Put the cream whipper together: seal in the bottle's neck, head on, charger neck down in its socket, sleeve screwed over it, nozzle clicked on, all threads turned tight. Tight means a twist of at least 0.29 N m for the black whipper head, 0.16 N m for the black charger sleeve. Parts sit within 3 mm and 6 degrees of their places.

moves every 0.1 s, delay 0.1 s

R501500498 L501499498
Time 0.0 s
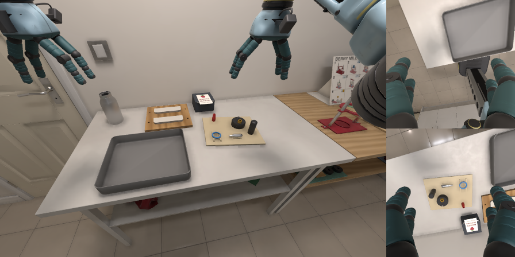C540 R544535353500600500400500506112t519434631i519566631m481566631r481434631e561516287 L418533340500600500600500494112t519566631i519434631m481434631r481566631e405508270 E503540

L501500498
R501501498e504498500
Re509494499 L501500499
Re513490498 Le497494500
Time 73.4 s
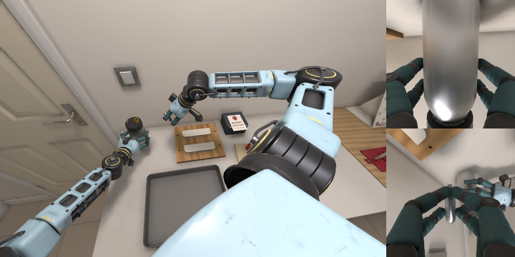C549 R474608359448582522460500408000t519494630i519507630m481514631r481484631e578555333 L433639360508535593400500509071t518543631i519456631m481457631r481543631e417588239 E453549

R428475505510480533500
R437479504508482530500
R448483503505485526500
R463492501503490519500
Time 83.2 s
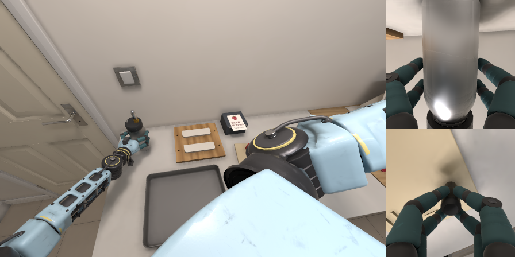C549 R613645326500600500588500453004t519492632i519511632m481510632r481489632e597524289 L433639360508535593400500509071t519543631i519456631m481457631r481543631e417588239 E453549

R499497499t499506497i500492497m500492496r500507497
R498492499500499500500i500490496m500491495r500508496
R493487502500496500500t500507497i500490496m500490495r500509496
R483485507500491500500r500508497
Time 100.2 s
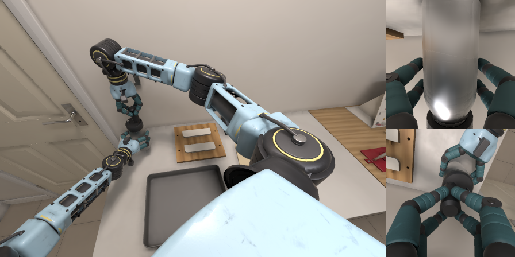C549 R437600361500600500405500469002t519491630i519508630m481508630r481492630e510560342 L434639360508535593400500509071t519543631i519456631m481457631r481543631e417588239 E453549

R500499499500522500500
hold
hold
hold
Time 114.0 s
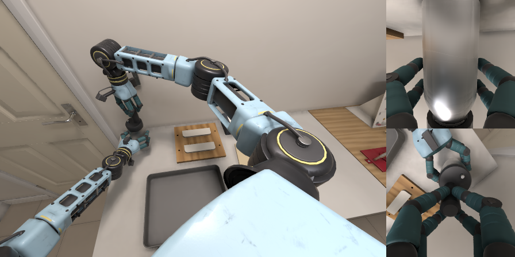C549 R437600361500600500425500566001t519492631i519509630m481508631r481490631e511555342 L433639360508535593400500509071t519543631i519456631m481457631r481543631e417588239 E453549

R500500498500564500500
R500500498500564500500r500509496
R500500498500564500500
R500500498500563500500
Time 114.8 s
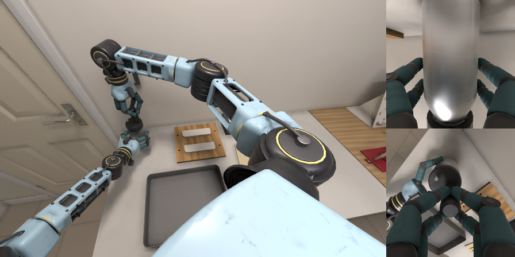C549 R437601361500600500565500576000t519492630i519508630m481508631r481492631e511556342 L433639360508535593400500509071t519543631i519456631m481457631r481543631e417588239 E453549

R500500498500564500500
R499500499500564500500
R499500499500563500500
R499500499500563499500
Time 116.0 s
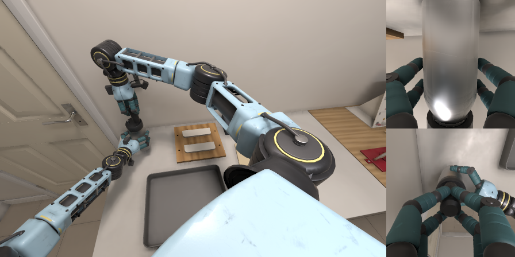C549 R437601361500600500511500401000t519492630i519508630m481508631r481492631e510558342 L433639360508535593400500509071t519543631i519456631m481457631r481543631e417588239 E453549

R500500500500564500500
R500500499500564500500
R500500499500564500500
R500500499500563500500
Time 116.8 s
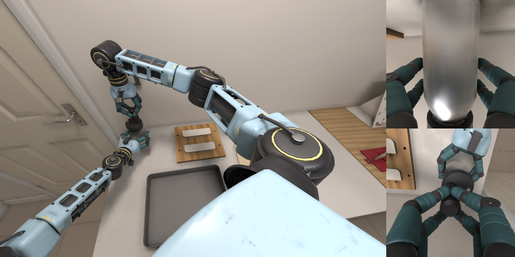C549 R437601361500600500401500485000t519492630i519508630m481508631r481492631e510561342 L433639360508535593400500509071t519543631i519456631m481457631r481543631e417588239 E453549

Rt499505498i500494497m500492496r500507497
Rt499504499i500495498m500493497r500506498
hold
Rt499504499
Rt500500499i500499499m500497498r500502498
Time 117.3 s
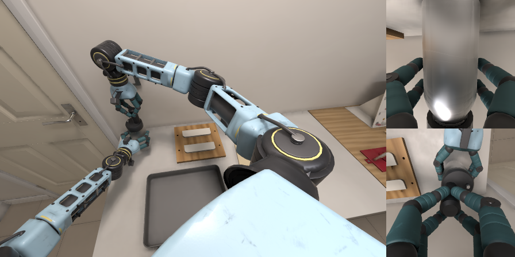C549 R437601361500600500400500496000t519492631i519508630m481508631r481491631e509562341 L433639360508535593400500509071t519543631i519456631m481457631r481543631e417588239 E453549

R500499499500499500500t500494499i500505500m500505499r500496499
R500499499500498500500t500490500i500510501m500510500r500491500
R500499499500493500500t499491501i500510501m500510500r500491501
R501499499500476500500i500508501r500492501
R501499499500457500500i500503500r500497500
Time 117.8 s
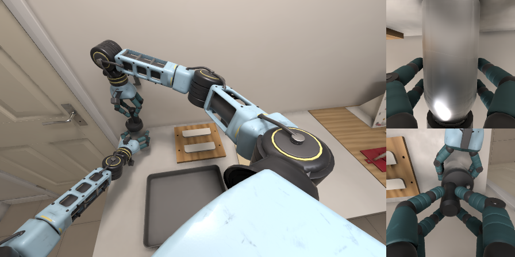C549 R437601361500600500400500493016t519483631i519516631m481516631r481484631e509561341 L433639360508535593400500509071t519543631i519456631m481457631r481543631e418588239 E453549

R501499498500443500500m500501500
R500498498500438500500
R500498498500437500500
R500498499500437500500
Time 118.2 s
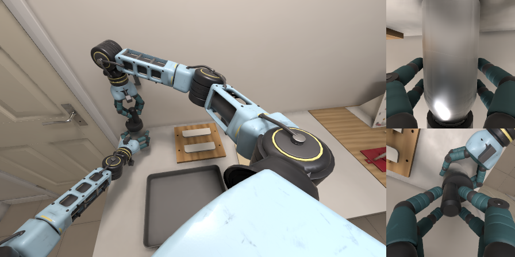C549 R437601361500600500422500438021t518481631i519519631m481519631r481481631e510560341 L433639360508535593400500509071t519543631i519456631m481457631r481543631e418588239 E453549

R500499499500436500500
R500499498500436500500
R500500498500436500500
R500499498501437500500
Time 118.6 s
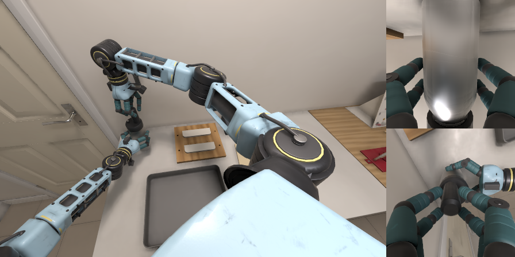C549 R437601361500600499488499401021t518481631i519519631m481519631r481481631e510559342 L433639360508535593400500509071t519543631i519456631m481457631r481543631e418588239 E453549

R500499499500437501500
R500499498500437500500
R500500498500437500500
R500499498501436500500
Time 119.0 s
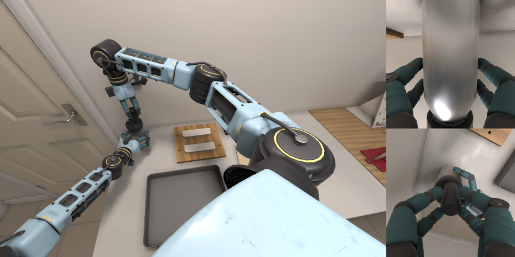C549 R437601361500600499560499420021t518481631i519519631m481519631r481481631e510558342 L433639360508535593400500509071t519543631i519456631m481457631r481543631e418588239 E453549

R500499498500436500500
R501499499500436500500
R501500499500437500500
R500499499500437500500
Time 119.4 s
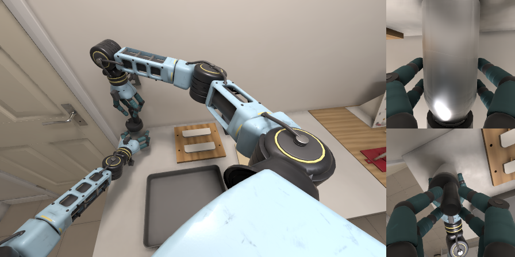C549 R437601361500600500599499486021t518481631i519519631m481519631r481481631e510557342 L433639360508535593400500509071t519543631i519456631m481457631r481543631e418588239 E453549

R500499498500437500500
R500499498500437500500
R500500498500437500500
R500499498500436500500
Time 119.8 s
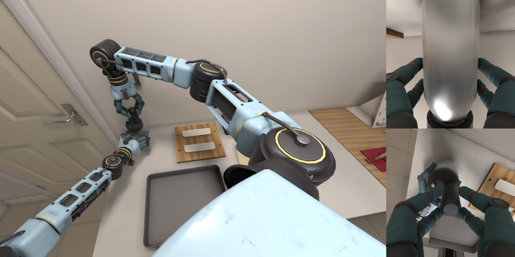C549 R437601361501600500581500559021t518481631i519519631m481519631r481481631e510557342 L433639360508535593400500509071t519543631i519456631m481457631r481543631e418588239 E453549

R500499498500436500500
R500499498500436500500
R500500499500437500500
R500499499500441500500
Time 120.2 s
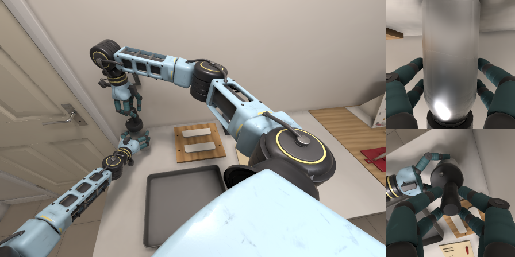C549 R437601361500600500516500599021t518481631i519519631m481519631r481481631e511556342 L433639360508535593400500509071t519543631i519456631m481457631r481543631e418588239 E453549

R501499499500458500500
hold
hold
hold
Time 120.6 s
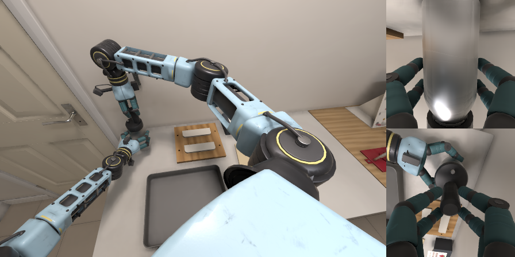C549 R437601361500600500462500593021t518481631i519519631m481519631r481481631e511555342 L433639360508535593400500509071t519543631i519456631m481457631r481543631e418588239 E453549

hold
Rt500506500i500495500m500495500r500504500
R499500498500501500500
Rt500506500i500495500m500495500r500504500
R500500498500502500500t500506500i500495500m500495500r500504500
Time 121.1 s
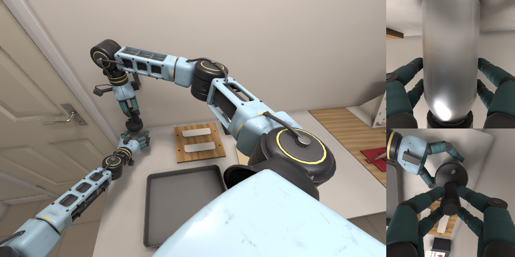C549 R437601361500600500462500592014t518486631i519516631m481516631r481484631e511555342 L433639360508535593400500509071t519543631i519456631m481457631r481543631e418588239 E453549

Rt500506500i500495500m500495500r500504500
Rt500501499i500495500m500495500r500504500
R500500499500501500500t500500499i500495500m500499500r500505500
R500501499500505500500i500494500r500499500
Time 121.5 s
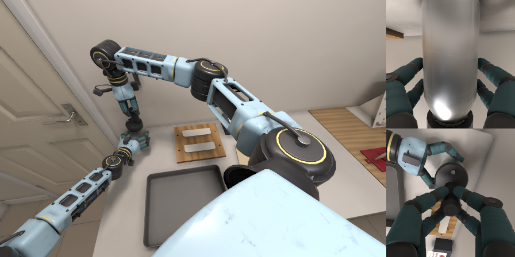C549 R437601361500600500463500593006t518489632i519511631m481512631r481487631e511556342 L433639360508535593400500509071t519543631i519456631m481457631r481543631e418588239 E453549

R500501499500523500500i500494500m500501500r500499500
R501501499500543500500t500504499i500495498m500494498r500505498
R501501499500558500500t500507497i500492495m500488495r500511496
R501500498500563500500t500507497i500491495r500511496
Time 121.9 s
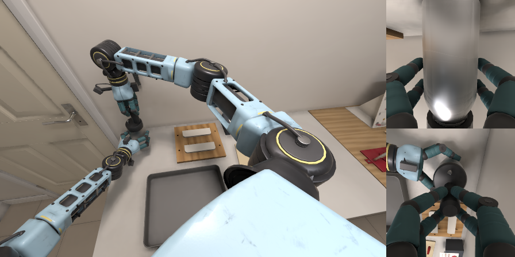C549 R437601361500600500486500599003t518489631i519507632m481512631r481488631e511556342 L433639360508535593400500509071t519543631i519456631m481457631r481543631e418588239 E453549

R501500498500564500500
R501500498500564500500
R500500498500564500500
R500499498501564500500
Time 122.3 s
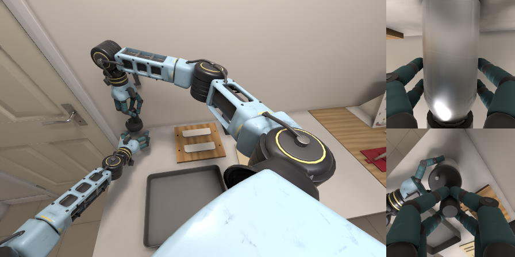C549 R437601361500600500559500581000t519492630i519506630m481509631r481490631e511556342 L433639360508535593400500509071t519543631i519456631m481457631r481543631e418588239 E453549

R500499498501564500500
R500500498500564500500
R500500499500564500500
R500500499500564500500
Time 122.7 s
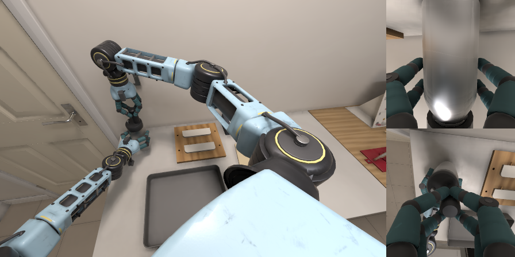C549 R437601361500600500599500516000t519492630i519506630m481509631r481490631e511557342 L433639360508535593400500509071t519543631i519456631m481457631r481543631e418588239 E453549

R499500498500564500500
R499499498500560500500
R499499498500542500500
R500499499500522500500
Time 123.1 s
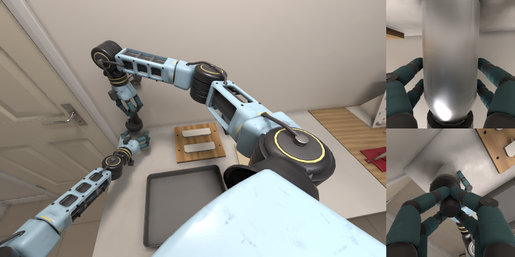C549 R437601361500600499582500443000t519491630i519505630m481509631r481492630e510558342 L433639360509535593400500509071t519543631i519456631m481457631r481543631e417588239 E453549

hold
R500499499
hold
R500499499501502500500
R500499499501511500500
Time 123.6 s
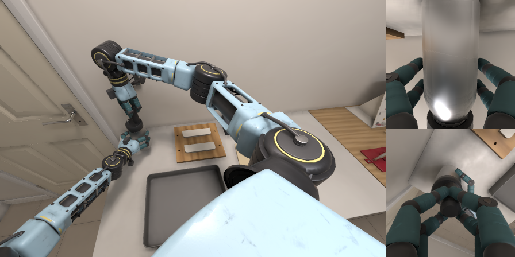C549 R437601361500600499570500429000t519491630i519504630m481510631r481493630e510558342 L433639360509535593400500509071t519543631i519456631m481457631r481543631e417588239 E453549

R500499499500520500500
R500499499500518500500
R500499499500511500500
hold
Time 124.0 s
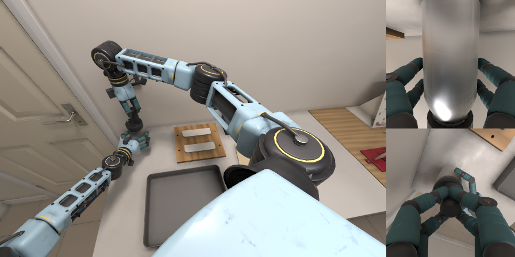C549 R437602361500600500558500418000t519491630i519503629m481510631r481495629e510558342 L433639360509535593400500510071t519543631i519456631m481457631r481543631e417588239 E453549

hold
hold
Rt500504499i500497498m500492497r500502499
Rt500497500i500505500m500499499r500495500
Rt500491501i500514501m500508500r500487502
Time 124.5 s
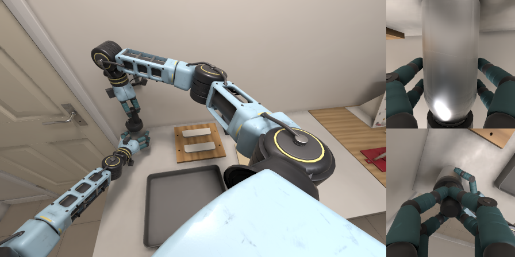C549 R437602361500600500555500417000t519491630i519503629m481510631r481495629e511558342 L433639360509535593400500510071t519543631i519456631m481457631r481543631e417588239 E453549

Rt500489501i500517502m500511500r500484502
Rt500491501i500519503m500511501r500482503
Ri500518502m500508500r500484502
Ri500507501m500502500r500495501
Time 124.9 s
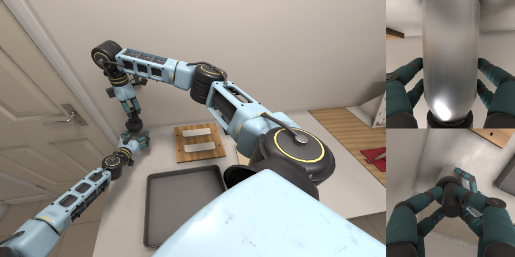C549 R437601362500600500555500417020t519480631i519517631m481519631r481483631e511558342 L433639360509535593400500509071t519543631i519456631m481457631r481543631e417588239 E453549

Ri500501500r500501500
Ri500497500r500502500
Rr500502500
hold
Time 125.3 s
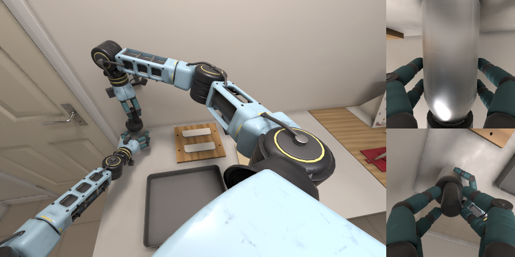C549 R437601361500600500555500416028t519479631i519522631m481522631r481478631e511558342 L433639360508535593400500509071t519543631i519456631m481457631r481543631e418588239 E453549

hold
R500493498t500499500i500501500m500501500r500499500
R500485498i500501500
R500471498
R500460498
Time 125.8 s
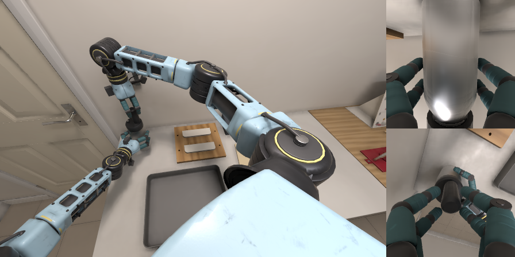C549 R437599361500600500555500416028t519478631i519522631m481522631r481478631e510557342 L433639360508535593400500509071t519543631i519456631m481457631r481543631e418588239 E453549

R503457498500498500500
R508463498500496500500
R519480497500492500500e516489506
R531498497500487499500
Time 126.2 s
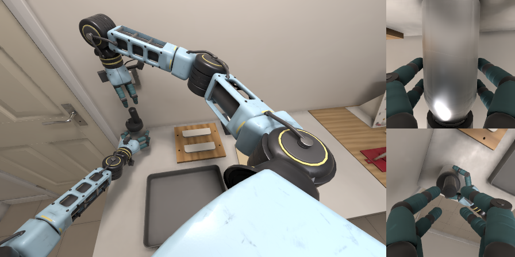C549 R439585361500600500557500418028t519478631i519522631m481522631r481478631e510551342 L434639360508535593400500509071t519543631i519456631m481457631r481543631e418588239 E453549

R546514497500480499500
R558525497500475499500
R566530497499472500500
R570532496499471500500
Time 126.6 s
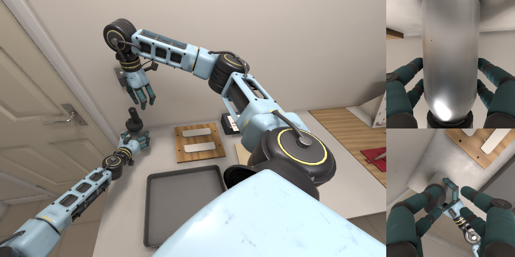C549 R455590361500600501575501434028t519478631i519522631m481522631r481478631e525553346 L433639360508535593400500509071t519543631i519456631m481457631r481543631e418588239 E453549

R571533495499470499500
R571533495500469499500
R571534495500469499500
R571534495499469499500
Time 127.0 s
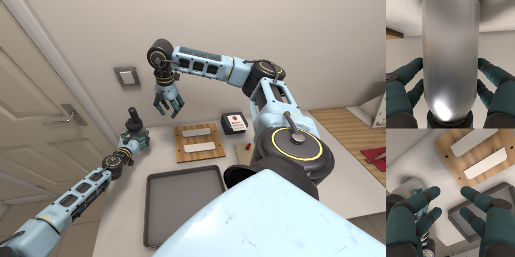C549 R479601360499600501594501465028t519478631i519522631m481522631r481478631e551558346 L433639360508535593400500509071t519543631i519456631m481457631r481543631e417588239 E453549

R572533495499470499500
R571532496499470499500
R571532496500470499500
R570532496500469499500
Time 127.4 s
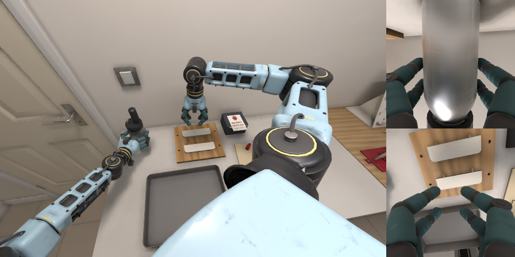C549 R504613359499600500600501502028t519478631i519522631m481522631r481478631e574556336 L433639360508535593400500509071t519543631i519456631m481457631r481543631e417588239 E453549

R570532495500469499500
R570532496500469499500
R571532496500470500500e528481460
R571532496500470500500e523484462
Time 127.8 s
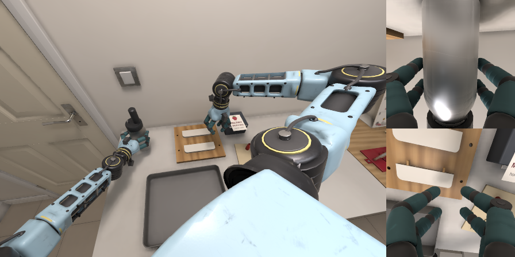C549 R529625358500600500592500538028t519478631i519522631m481522631r481478631e590549321 L433639360508535593400500509071t519543631i519456631m481457631r481543631e417588239 E453549

R570531496500470500500
R568531496500470499500
R561527496501473499500
R552523497501477499500
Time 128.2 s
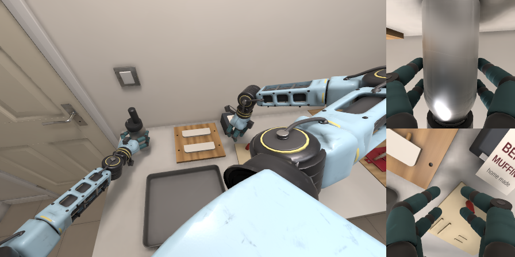C549 R553636357500600500573501568028t519478631i519522631m481522631r481478631e597543309 L433639360508535593400500509071t519543631i519456631m481457631r481543631e417588239 E453549

R537516497501484499500
R524510498500489499500
R512505498
hold
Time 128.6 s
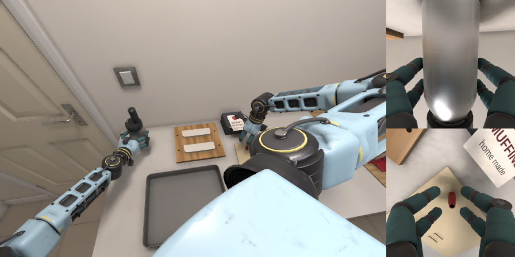C549 R566642357500600500558500581028t519478631i519522631m481522631r481478631e598540305 L433639360508535593400500509071t519543631i519456631m481457631r481543631e417588239 E453549

hold
hold
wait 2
R499504499
R499510499
